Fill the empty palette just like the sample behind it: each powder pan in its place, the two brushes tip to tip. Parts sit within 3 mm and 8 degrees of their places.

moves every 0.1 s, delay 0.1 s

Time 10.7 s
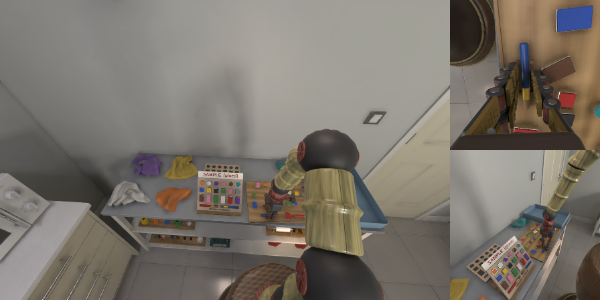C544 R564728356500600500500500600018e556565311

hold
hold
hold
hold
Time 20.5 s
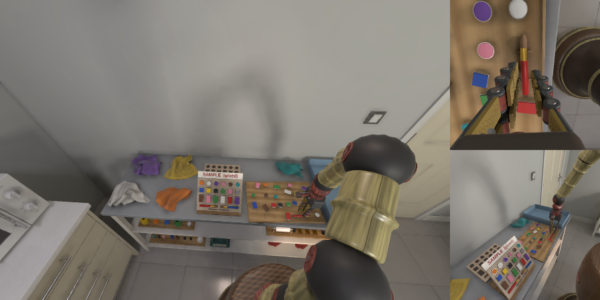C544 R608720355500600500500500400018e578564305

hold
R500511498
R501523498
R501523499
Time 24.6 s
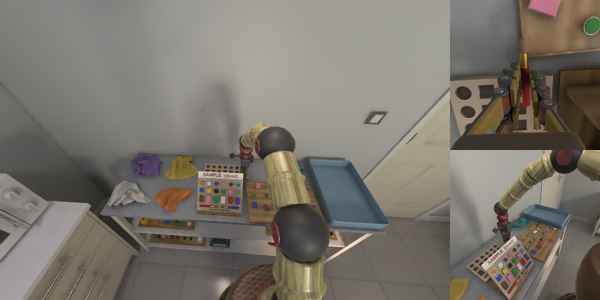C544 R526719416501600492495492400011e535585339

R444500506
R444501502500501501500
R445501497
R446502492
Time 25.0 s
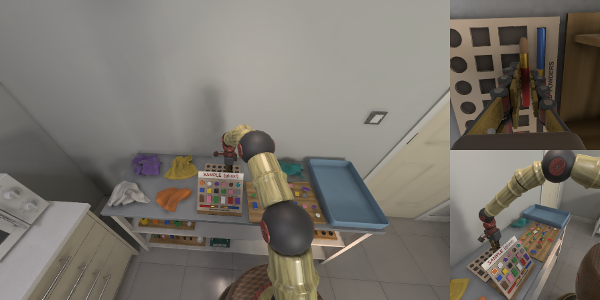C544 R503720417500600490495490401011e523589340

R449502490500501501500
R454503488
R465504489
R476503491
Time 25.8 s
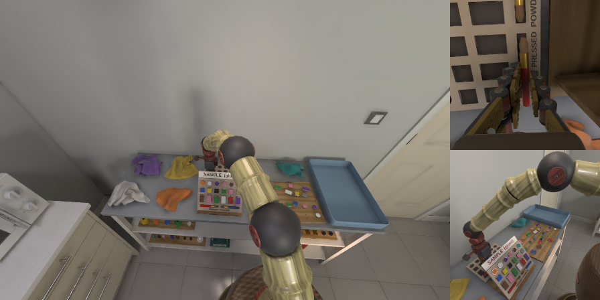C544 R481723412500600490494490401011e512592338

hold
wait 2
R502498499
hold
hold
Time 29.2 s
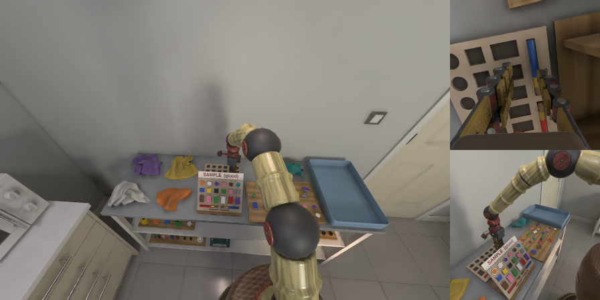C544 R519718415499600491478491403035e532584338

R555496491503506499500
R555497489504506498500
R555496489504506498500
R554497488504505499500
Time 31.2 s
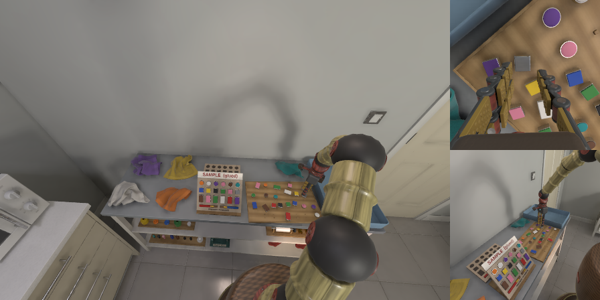C544 R623720387500600500441500419034e585577322

R503498498
hold
hold
hold
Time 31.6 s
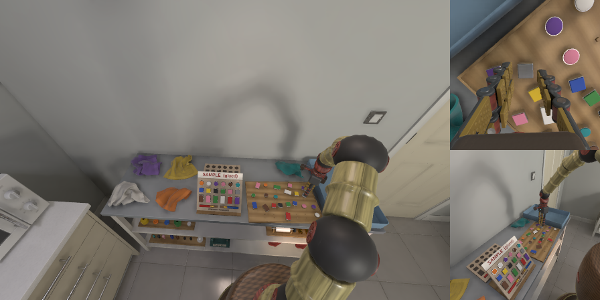C544 R624720387501600500441501419034e586577321

hold
R499499499
R498499499
hold
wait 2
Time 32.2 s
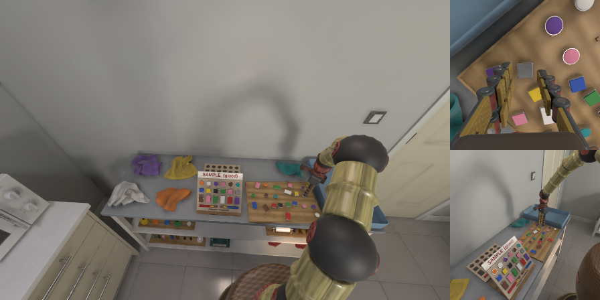C544 R624720387501600500441501419034e585577322

R499498499500500500497
hold
hold
hold
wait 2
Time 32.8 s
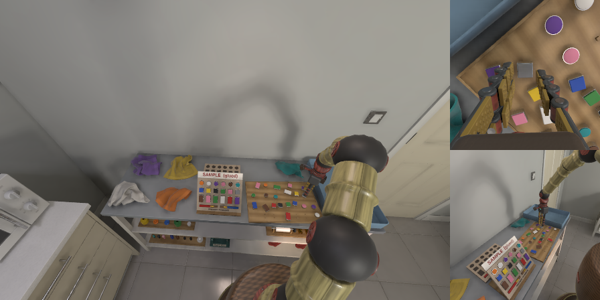C544 R624720387501600500441501419032e585577322

R500509498500501500500
R499519498
R499519498
R499510499
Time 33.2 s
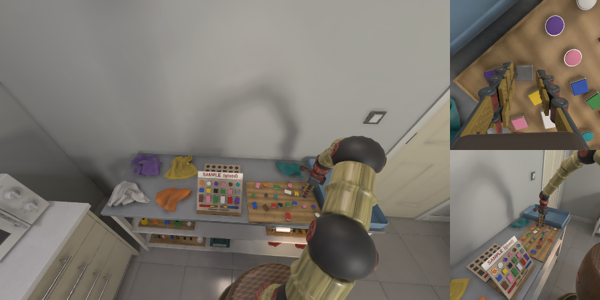C544 R624726387500600500440500420031e587581324

hold
R499500498
hold
hold
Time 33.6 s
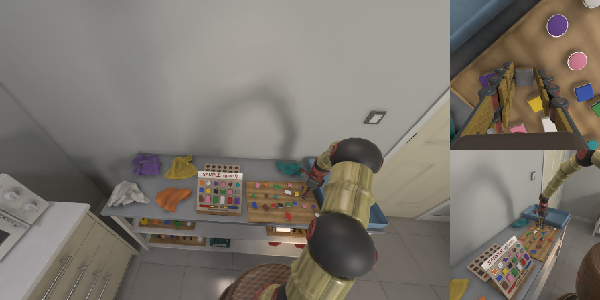C544 R624728387500600500440500420032e587582324

R499498499500500500489
hold
hold
hold
R500498499
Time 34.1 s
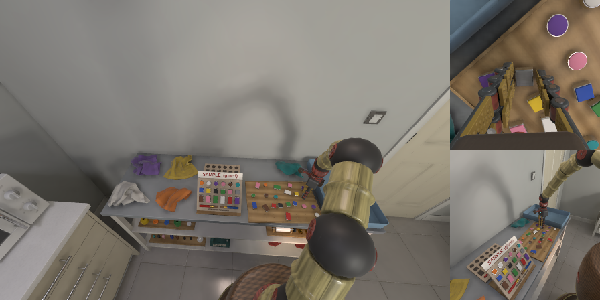C544 R624728387500600500440500420028e587582324

hold
hold
R499498499500500500494
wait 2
R500486498
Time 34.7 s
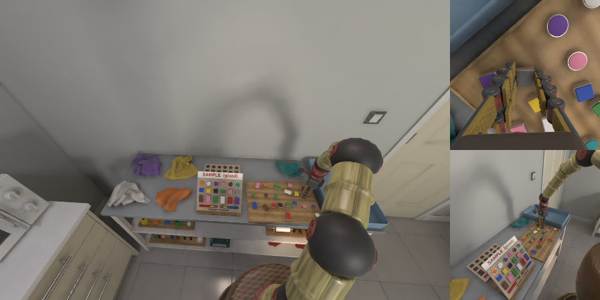C544 R624728387500600500440500420025e587582324

R498476499
R488476504501498500500
R474487509500496500500
R462492516499494500500
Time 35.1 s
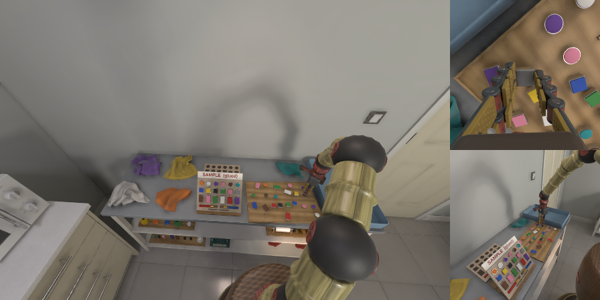C544 R621721388500600501442501419025e583577323

R454493521500492500500
R450494522500492500500
R450495521500492501500
R451495521501492501500
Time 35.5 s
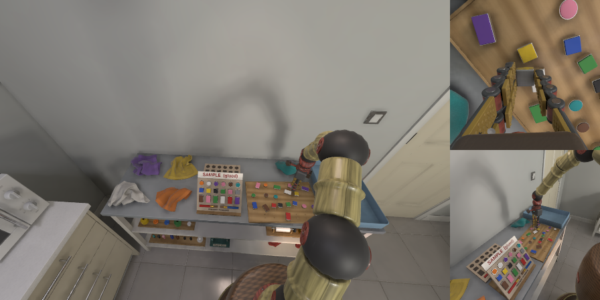C544 R605719395501600500449500414025e575576325

R451496521501492501500
R451496521501492501500
R451497521500492501500
R450498521500492500500
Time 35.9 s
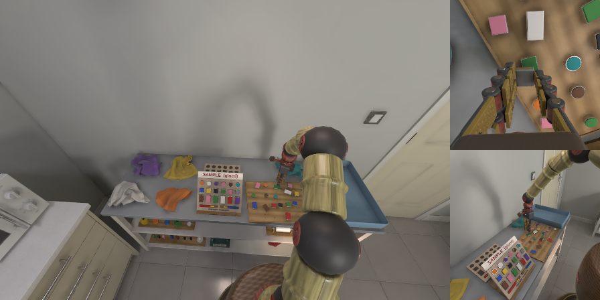C544 R582718406501600500461500408025e562577331

R450499521500492500500
R450499521501492501500
R451499521501492501500
R451499521501492501500
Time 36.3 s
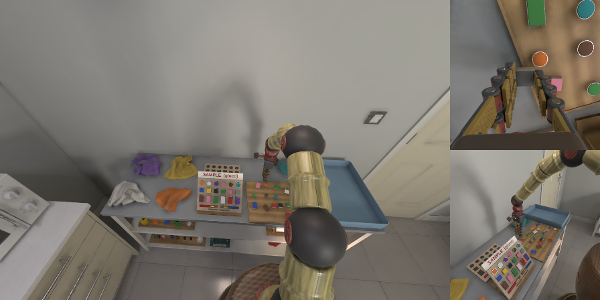C544 R561718415501600500472500404025e552581336

R451500521500492500500
R451502520500492500500
R451502521501492501500
R454503519501493501500
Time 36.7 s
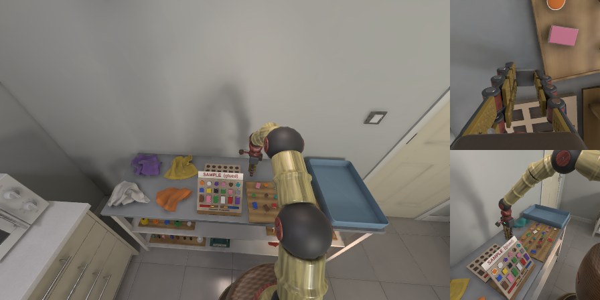C544 R541719424501600499484500401025e541587341

R458503518501494501500
R467504513500495501500
R478504510501496501500
R490502504
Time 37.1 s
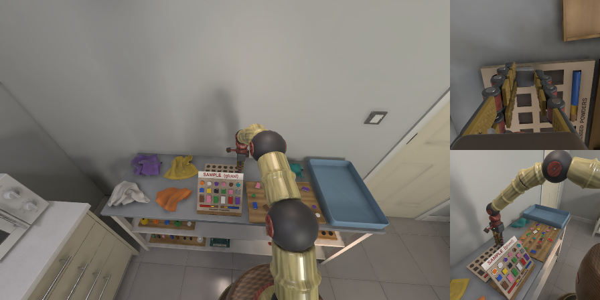C544 R526721431501600500491500400025e535592344

R497500500
R500497499500500500500
hold
hold
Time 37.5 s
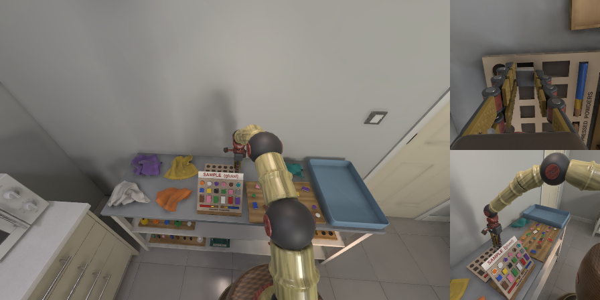C544 R523722432500600500493500400025e534593345

hold
R501498499
R502498499
R503498499
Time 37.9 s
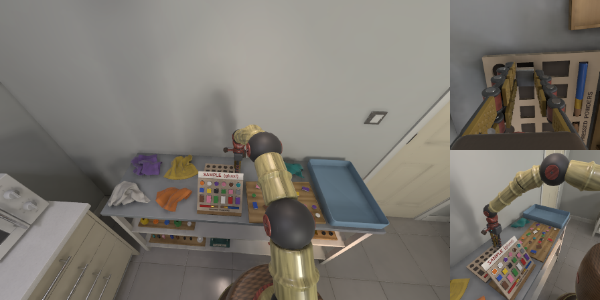C544 R523722432500600500493500400025e534593345

R502498499
hold
hold
R500505499
R500511498500499500500
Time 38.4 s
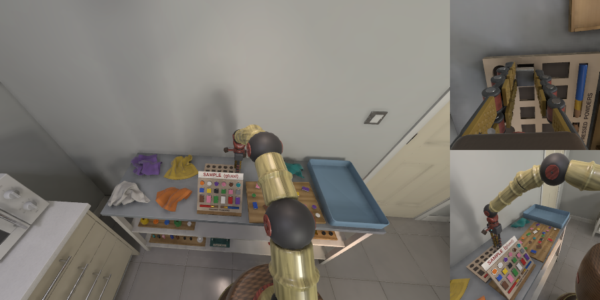C544 R524722432500600500493500400025e534594345

R500513498
R500509499
hold
hold
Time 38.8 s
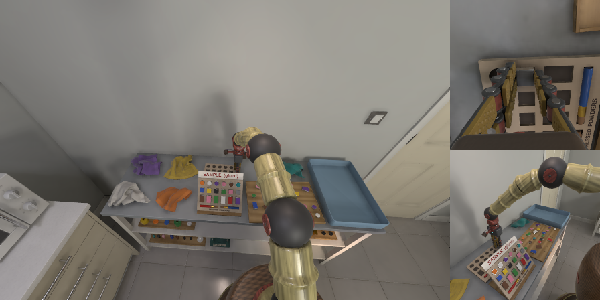C544 R524727432500600500494500400025e534597346

hold
hold
R500499499500500500510
R500499499500500500509
hold
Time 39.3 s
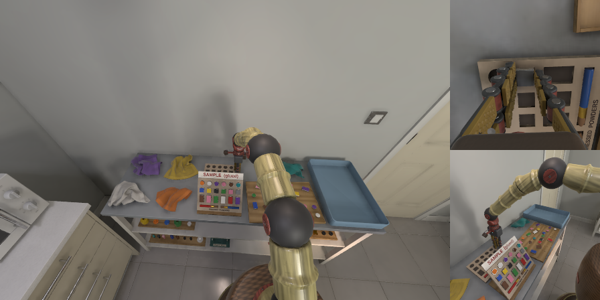C544 R523727432501600500494500400025e534597346

hold
R501498499
hold
hold
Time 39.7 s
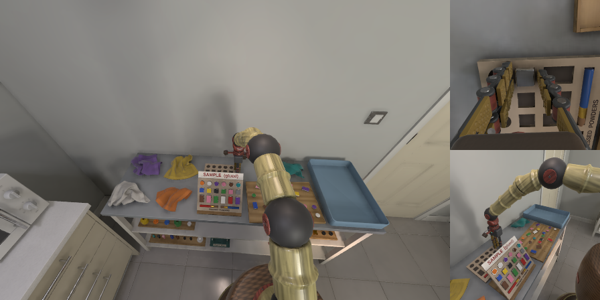C544 R524727432501600500494500400035e534597346

hold
R501487499
R503478498
R513477495501501500500
R526485489500503500500
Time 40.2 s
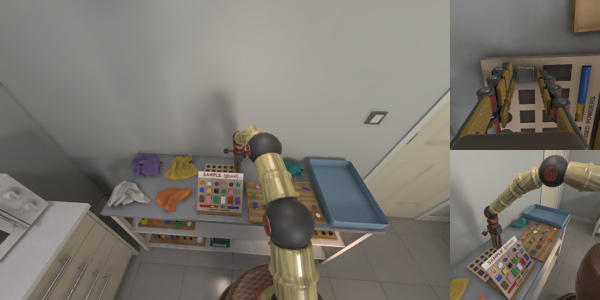C544 R524722432501600500494500400034e535592344

R540490486500504500500
R548491485500504500500
R552493482499504500500
R551494481499505500500
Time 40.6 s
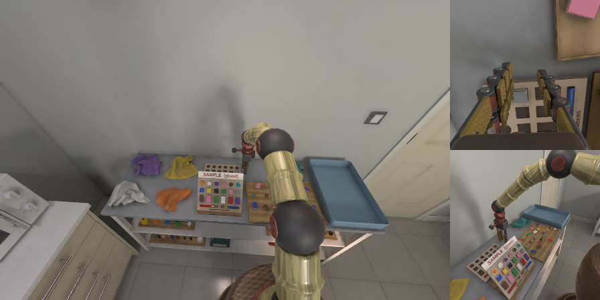C544 R541718426500600501489501401034e544585340

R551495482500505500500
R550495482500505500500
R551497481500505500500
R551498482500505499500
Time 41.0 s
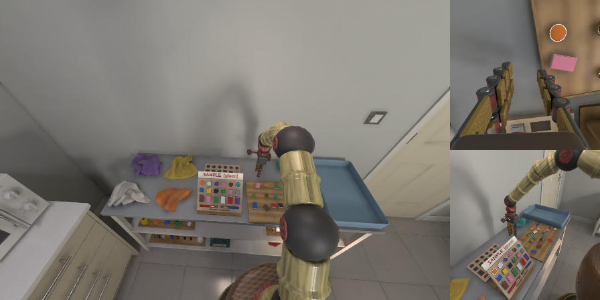C544 R560717420500600500482500402034e553582337

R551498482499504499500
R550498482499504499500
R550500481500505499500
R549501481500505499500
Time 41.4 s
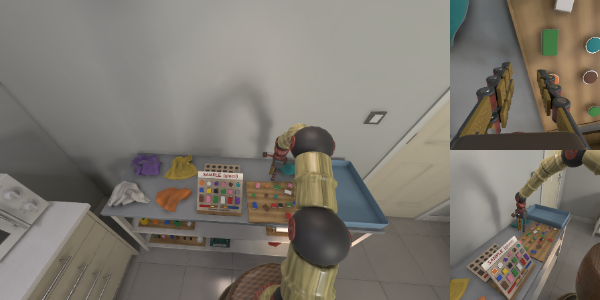C544 R584717412500600500475500403034e566580333

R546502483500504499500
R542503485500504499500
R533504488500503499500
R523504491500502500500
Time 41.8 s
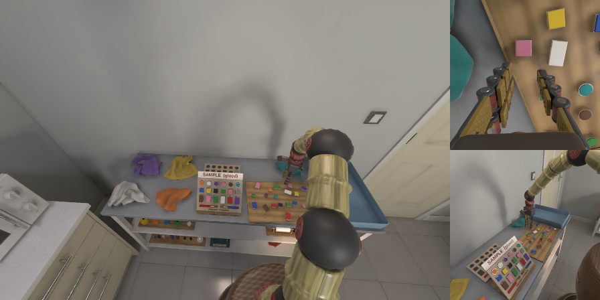C544 R602719406500600500469500405034e575581331

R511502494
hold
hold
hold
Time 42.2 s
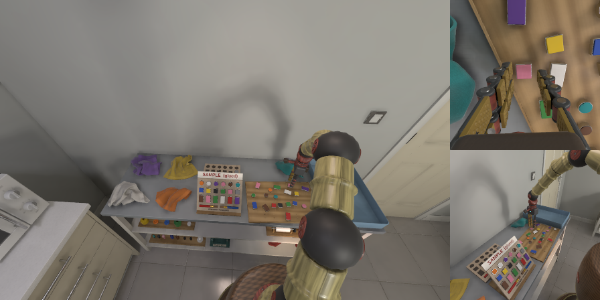C544 R607720404500600500468500405034e577581330

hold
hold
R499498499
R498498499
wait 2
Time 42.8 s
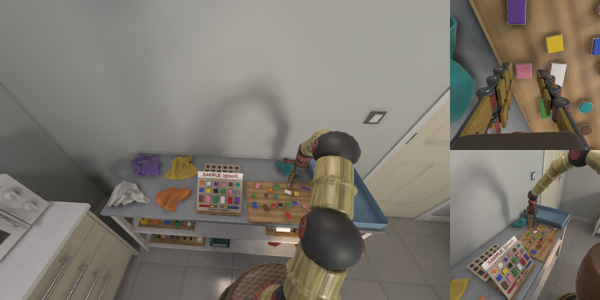C544 R606720404500600500468500405034e577581330

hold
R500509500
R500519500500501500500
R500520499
